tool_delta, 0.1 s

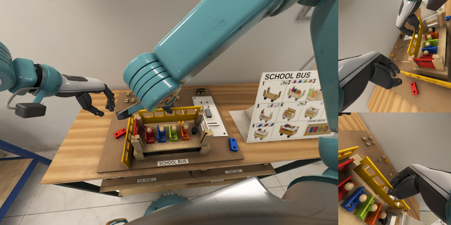R 3 294 264, 26 96 7, -9 -5 100, 2, tips 15 38 124, 24 55 125, 6 56 125. L -205 270 238, 0 100 1, -55 1 -83, 14, tips 14 -32 125, 24 -62 126, 6 -61 125. Base. Head -16 50. Camera 484, 0 77 64, 100 0 0

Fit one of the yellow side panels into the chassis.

R506499520500500500498t501504498i500498500m500498499 L500500500500500500501t500500500i500500500m500500500 B500500500 E501500
